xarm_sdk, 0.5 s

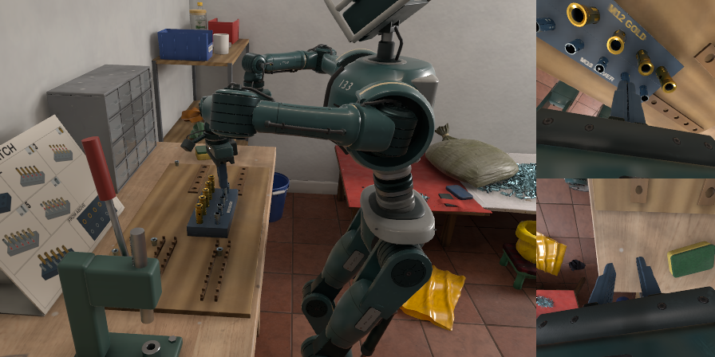R 366 -338 134, 0 0 -100, 97 25 0, 32. L 415 21 89, -9 -2 -100, 40 -91 -2, 0. Base. Camera 252 1066 598, 4 -90 -42, -100 -5 3
right.set_servo_cartesian([366.3, -338.3, 134.0, 180.0, -0.2, 104.7])
right.set_gripper_position(245)
left.set_servo_cartesian([415.4, 20.6, 89.1, -178.8, 5.4, 23.9])
left.set_gripper_position(0)
base.move(0.0, 0.0, 0.0)

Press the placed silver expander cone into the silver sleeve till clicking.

right.set_servo_cartesian([367.0, -338.2, 133.3, 180.0, -0.2, 104.7])
left.set_servo_cartesian([411.7, 19.4, 81.9, -176.3, -2.9, 23.8])
left.set_gripper_position(39)
